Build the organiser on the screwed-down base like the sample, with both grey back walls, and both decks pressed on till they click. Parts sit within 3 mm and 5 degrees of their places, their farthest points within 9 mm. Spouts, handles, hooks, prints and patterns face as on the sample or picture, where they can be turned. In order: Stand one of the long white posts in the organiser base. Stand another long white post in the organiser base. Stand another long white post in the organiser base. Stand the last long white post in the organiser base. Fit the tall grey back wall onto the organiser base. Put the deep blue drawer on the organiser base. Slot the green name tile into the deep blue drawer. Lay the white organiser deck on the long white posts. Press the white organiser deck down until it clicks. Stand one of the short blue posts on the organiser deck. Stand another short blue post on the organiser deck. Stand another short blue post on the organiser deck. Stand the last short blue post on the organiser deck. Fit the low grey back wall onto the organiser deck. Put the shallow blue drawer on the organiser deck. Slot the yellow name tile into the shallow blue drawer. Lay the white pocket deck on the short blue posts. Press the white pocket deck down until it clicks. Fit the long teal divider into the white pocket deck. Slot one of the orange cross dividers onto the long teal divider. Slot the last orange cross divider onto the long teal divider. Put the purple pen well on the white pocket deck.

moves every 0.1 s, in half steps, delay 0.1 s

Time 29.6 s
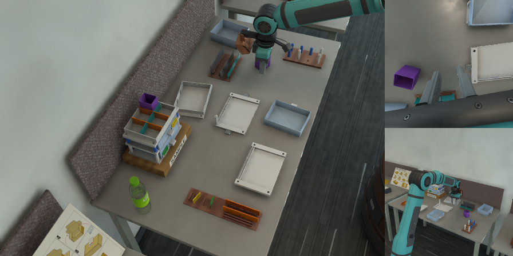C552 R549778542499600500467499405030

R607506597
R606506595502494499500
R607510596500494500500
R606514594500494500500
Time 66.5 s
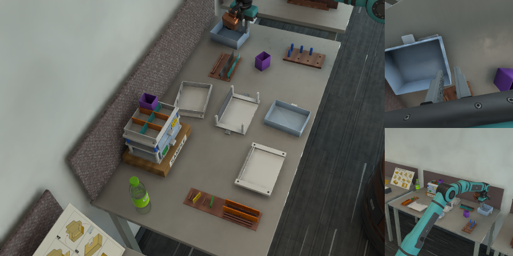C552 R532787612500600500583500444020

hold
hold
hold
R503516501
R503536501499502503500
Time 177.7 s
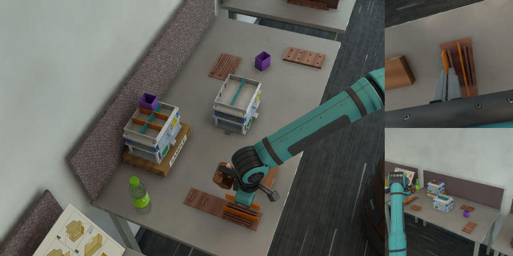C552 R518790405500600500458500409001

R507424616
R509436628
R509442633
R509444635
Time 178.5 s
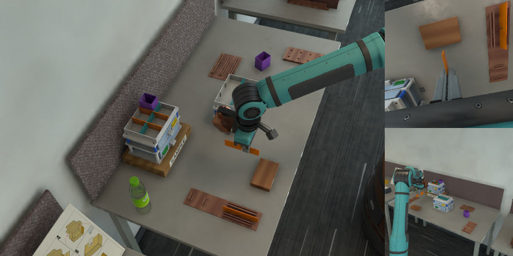C552 R520769446500600499458499409001

R509456639
R509460639
R510468641
R511480643
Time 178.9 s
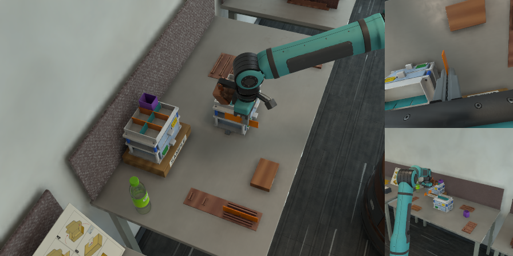C552 R522763469500600499458499409001

R510490645
R510502645
R511512643
R511520643
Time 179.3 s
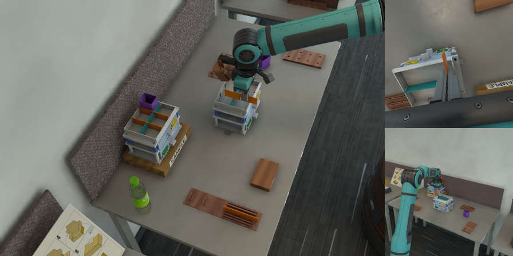C552 R523762492500600499458499409001

R510518617
R506510574
hold
hold
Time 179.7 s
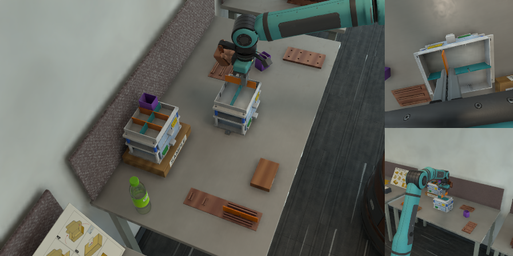C552 R524765510500600499458499409001

hold
hold
R504510498497500495500
R504520498497500488500
R504524498497500488500
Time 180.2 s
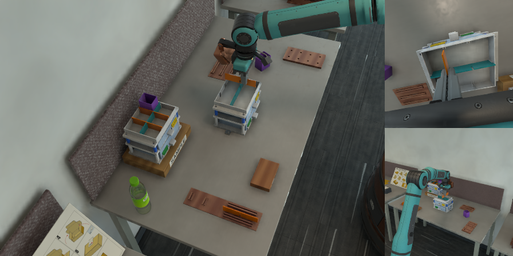C552 R524766510502600499458500409001

R502516499
R504506500
R506500504
hold
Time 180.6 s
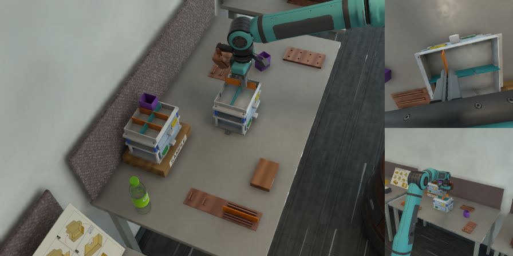C552 R524769510506600498458501409001

R504498505
R503500503
R501500502500500500500
R500502500
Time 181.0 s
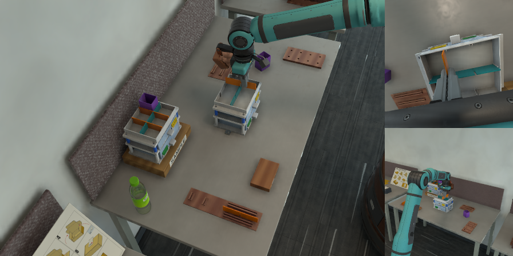C552 R525769511506600498458500409001

R499502498
R499502494500500500500
R499502494
R497502497
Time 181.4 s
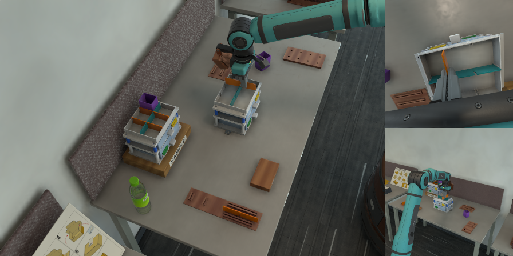C552 R524770510506600498458501409001

R496504502
R499504503502498504500
R503506501503498507500
R503506503
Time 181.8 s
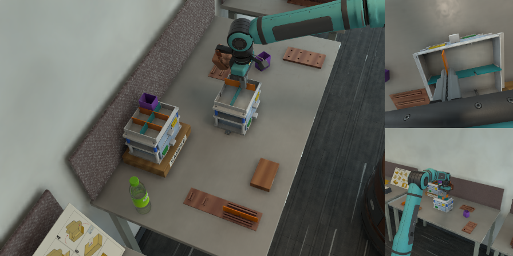C552 R524771510505600499458501409001

R506504504501500506500
R507502506
hold
R503500501502500504500
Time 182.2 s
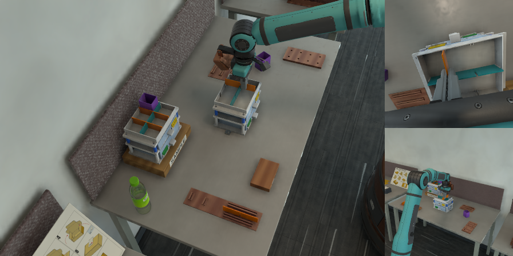C552 R524772511502600499458500409001

R498502496504500505500
R498504496
R498506496
R504506500
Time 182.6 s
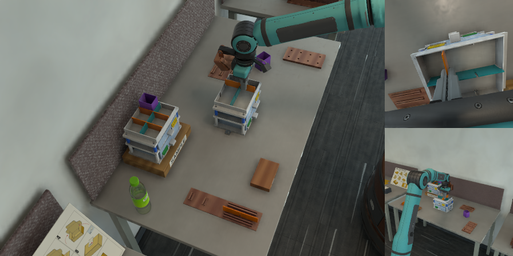C552 R524773510500600500458500409001

R508504503
R511502504
hold
hold
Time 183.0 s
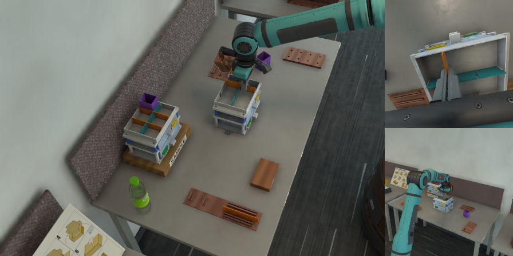C552 R524774511500600500458500409001

hold
R503508501
R502520499
R500520500
hold
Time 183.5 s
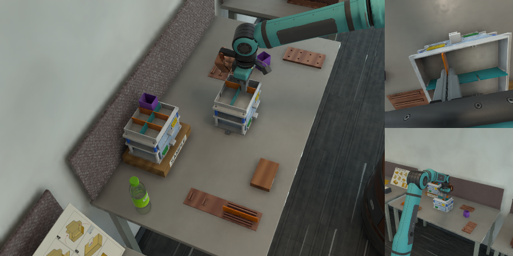C552 R524776511500600500458500409001

hold
hold
R503502501500500500511
hold
hold
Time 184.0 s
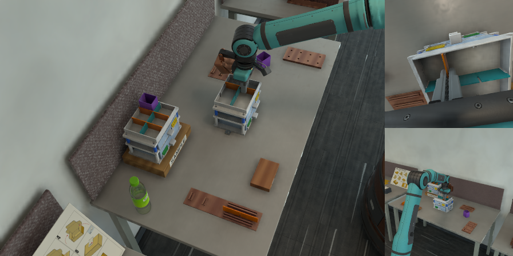C552 R524777511500600500458500409012

R502496499
R502480499
R502454499
R501426488
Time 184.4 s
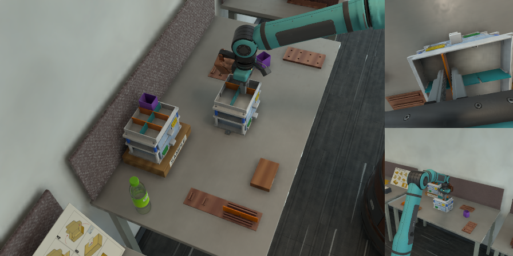C552 R524775511500600500458500409012

R499408465
R498416433
R494440401
R495468379
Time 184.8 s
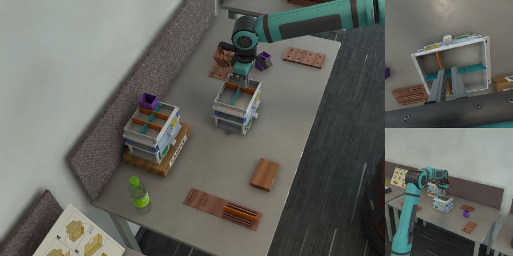C552 R523762502500600500458500409012

R493486366
R494498362500498500505
R494504362
R492512363
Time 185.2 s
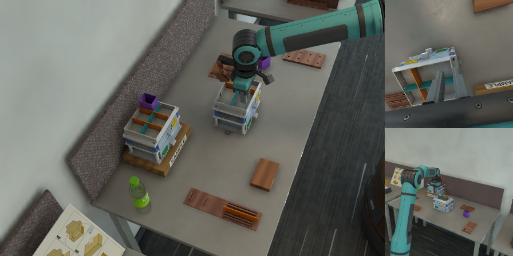C552 R522761480500600501458501409017

R492522365
R493532367
R493538369
R494540369
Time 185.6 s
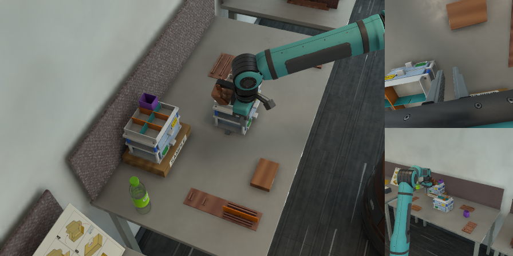C552 R520766458500600501459501409017

R494540369
R494542369
R494544369
R494546371
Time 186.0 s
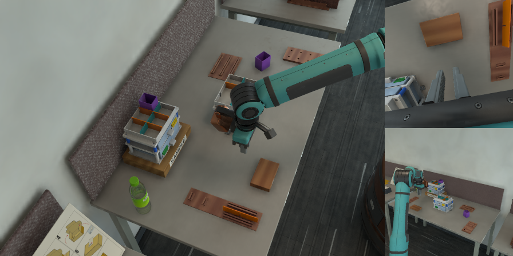C552 R519774436501600501459501409017

R493548372
R493550374
R493552374
R494554375498498501500
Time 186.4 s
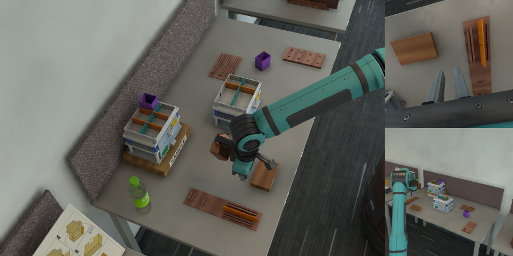C552 R517782415501600501459501409017

R494556375
R495546397
R499530435
R500510471
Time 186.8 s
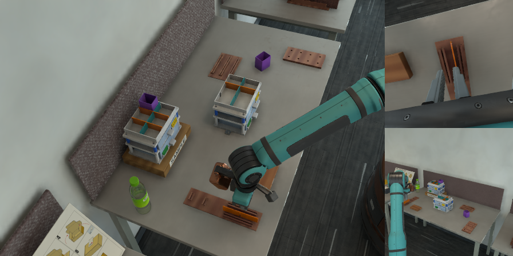C552 R516791397500600501459501409017

hold
hold
hold
R502516499
R501534497
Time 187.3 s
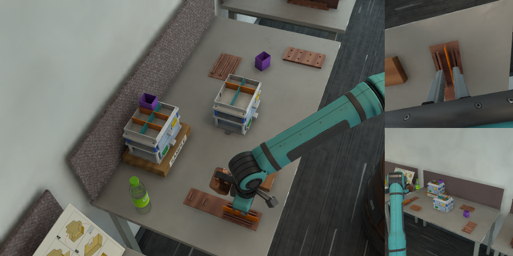C552 R516792396500600500459500409017

R501550497
R501552497
R502540499
R502524499
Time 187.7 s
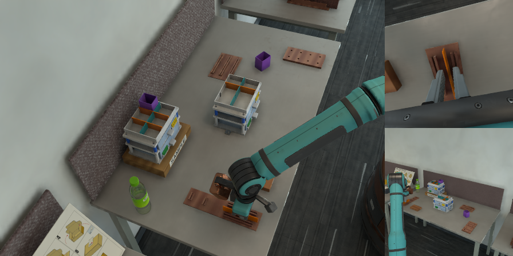C552 R516800396500600500459500409017

hold
hold
hold
R503496501501500502483
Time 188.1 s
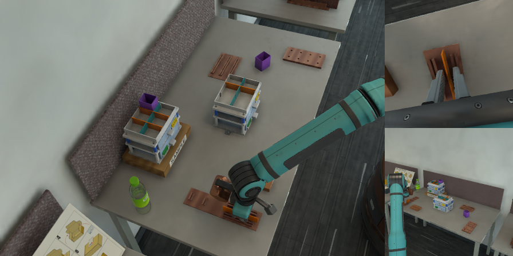C552 R516802396500600500459500409017

hold
hold
hold
R502484499
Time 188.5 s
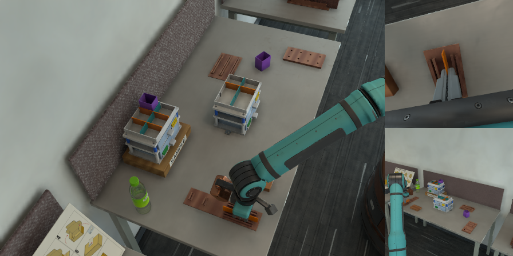C552 R516801396500600500459500409001

R502458499
R501428513
R502406534
R502404565
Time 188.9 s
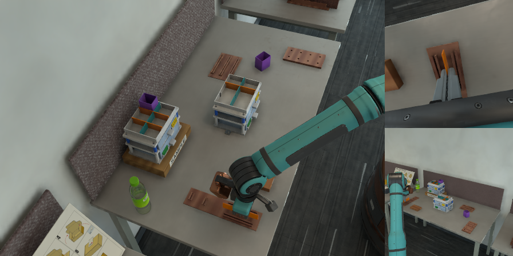C552 R516793398500600500459500409001

R506416593500502500500
R506432611
R506442622
R506446625
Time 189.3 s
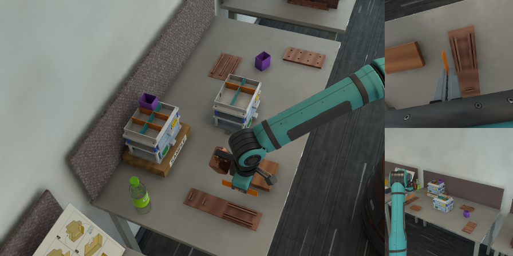C552 R516781414500600500459500409001

R508448628500500500500
R507452631
R507454631
R506456629
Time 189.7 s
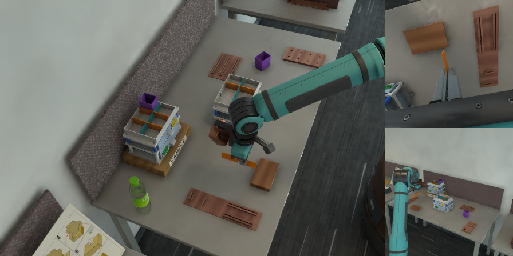C552 R517773436500600500459500409001

R506458629
R507460631
R506462634
R506464634
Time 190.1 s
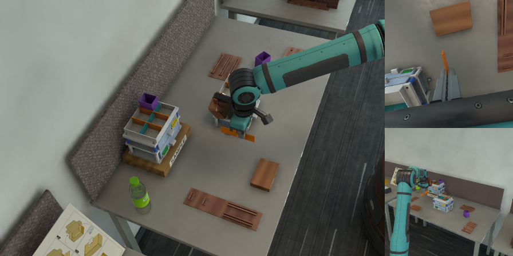C552 R518767457500600500459500409001

R506468634
R507476633
R506488634500502500500
R506500634
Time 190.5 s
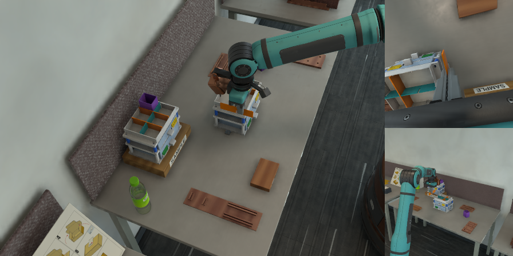C552 R518763479500600500458499409001

R507510635
R507512611
R506508570
R504502531
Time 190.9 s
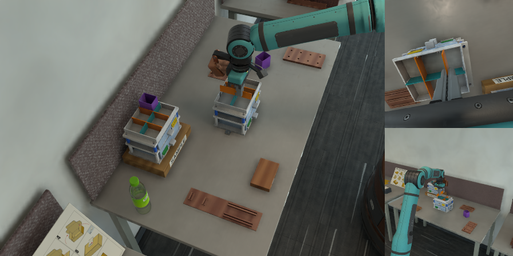C552 R519765498500600499458499409001

hold
hold
R502496499
hold
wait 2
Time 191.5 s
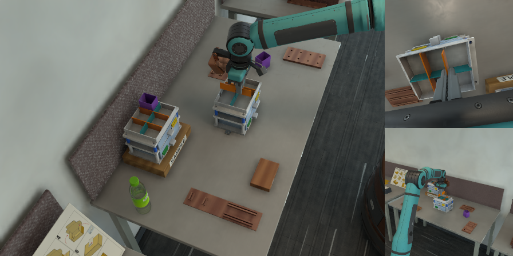C552 R519765499500600500458500409001

R501496497
hold
hold
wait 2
R504506500499500494500
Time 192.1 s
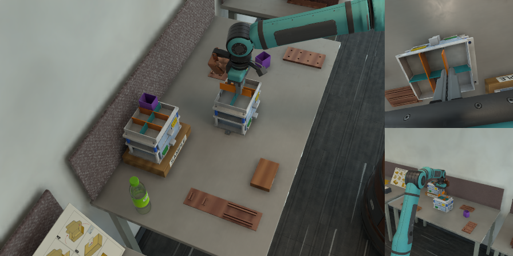C552 R519765499500600500458500409001

R504516500496500486500
R504520500
R503516501
R505508502
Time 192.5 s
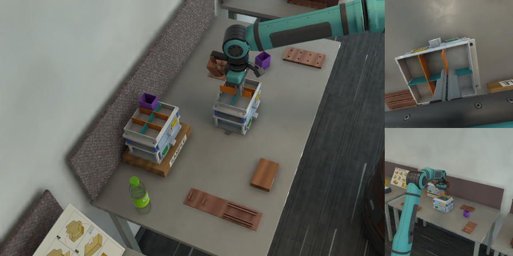C552 R519768499506600498458501409001

R504502505
R505502506
hold
R503500503
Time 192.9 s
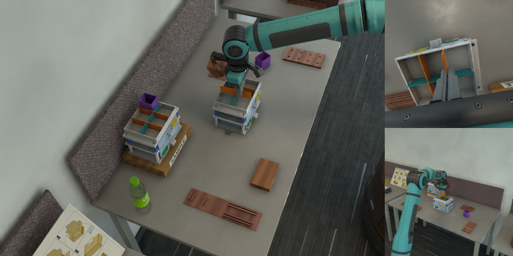C552 R519769499506600498458500409001

R503500501
R502502499500500500500
R500502496
R498500495
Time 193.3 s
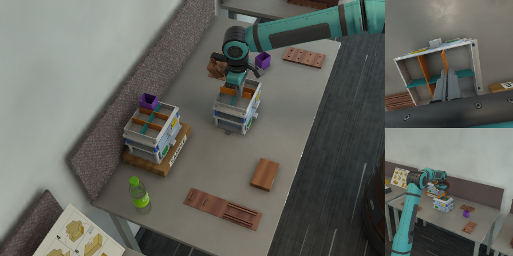C552 R519770499506600497458500409001

R498500495
R497502497
R496500502
R499502503502498504500
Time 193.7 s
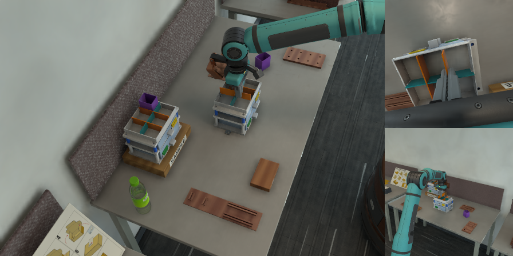C552 R518770499506600498457501410001

R503504501503498507500
R505506502
R505502502501500506500
R506500504
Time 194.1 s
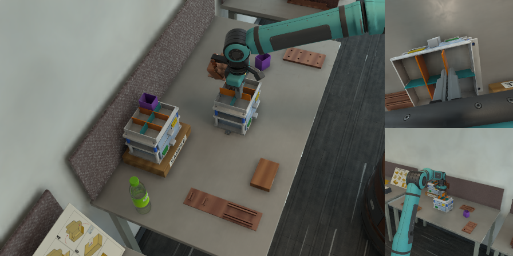C552 R519771499503600499458501409001

R507500506
R503500501502500504500
R498502496502500505500
R498504495
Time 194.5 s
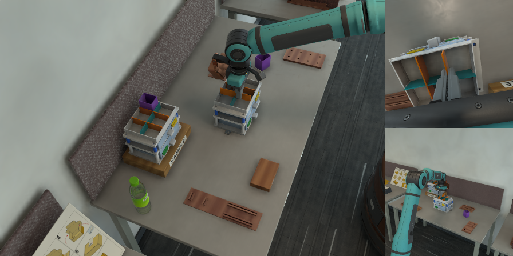C552 R519772499501600499458500409001

R498504496
R504504500
R508504503
R511504504
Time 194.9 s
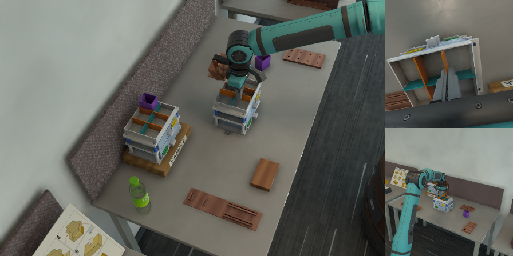C552 R519773499500600500458500409001

hold
hold
hold
R504510500502500499500
R502520499
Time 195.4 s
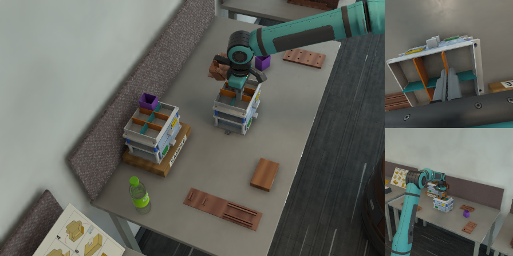C552 R519774499499600500458499409001

R502520499
hold
hold
hold
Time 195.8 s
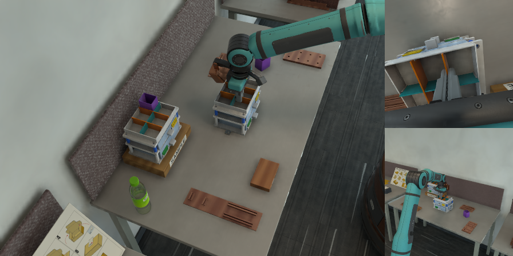C552 R519776499500600500458500409001

R502500499500500500516
hold
hold
hold
R503478501
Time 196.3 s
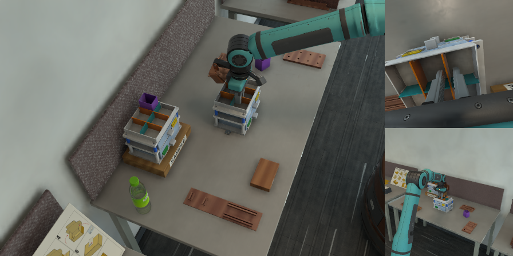C552 R519777499500600500458500409017

R503446501
R507420515500502500500
R517408536500506500500
R531422567500512500500
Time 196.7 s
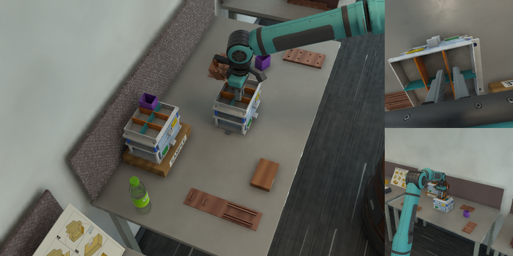C552 R519769500500600500457500410017

R543448595500518500500
R550474614500520500500
R553490621500522500500
R553498622500522500540
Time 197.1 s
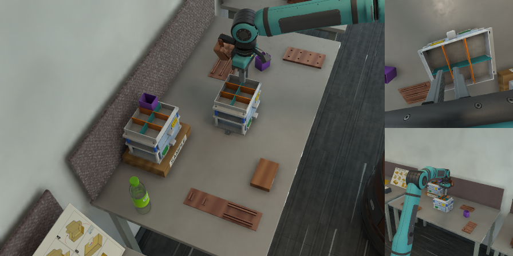C552 R525761516500600500449500414017

R554504622500522500540
R553516621502522499540
R551532618503522500528
R550546613503520500500
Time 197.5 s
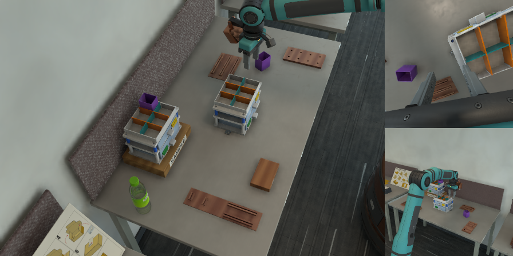C552 R534762536500600500438500421068

R548556610500520500500
R547562607500518500500
R547568606500518500500
R547570604501518501500
